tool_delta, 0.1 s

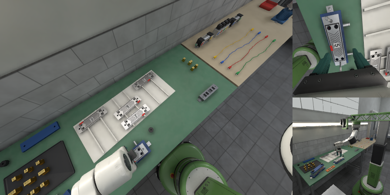R -82 540 -67, 0 100 0, -62 0 79, 70. Base. Head -37 66. Camera 1491, 0 91 41, 100 0 0

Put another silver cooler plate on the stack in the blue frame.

R463536487500500500500 B500500500
